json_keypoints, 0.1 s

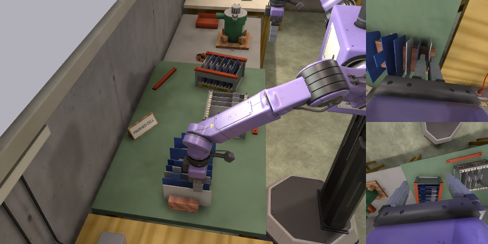R 320 -240 292, 0 0 -100, 0 100 0, 94. L 511 474 110, 0 0 -100, -4 100 0, 13. Base. Camera 406 1103 944, 17 -73 -66, -98 -21 -2
{"right": {"points": [319.8, -239.9, 411.8, 319.6, -296.8, 291.7, 319.6, -182.8, 291.8]}, "left": {"points": [511.1, 474.2, 230.1, 510.8, 490.3, 110.1, 512.1, 457.5, 110.1]}, "base": [0.0, 0.0, 0.000]}

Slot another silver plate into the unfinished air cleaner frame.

{"right": {"points": [319.8, -239.9, 411.7, 319.7, -296.8, 291.7, 319.7, -182.8, 291.8]}, "left": {"points": [511.2, 474.2, 230.1, 511.0, 486.6, 110.1, 512.0, 461.1, 110.2]}}
